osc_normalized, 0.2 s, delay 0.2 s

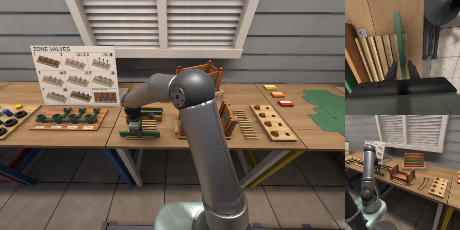R 457 340 863, 0 0 -100, -100 1 0, 30. Base. Camera 14 151 1446, 71 1 -71, 1 -100 0

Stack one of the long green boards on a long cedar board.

[0.000, 0.000, 0.000, 0.000, 0.000, 0.000, 1.00, 0.000, 0.000, 0.000]
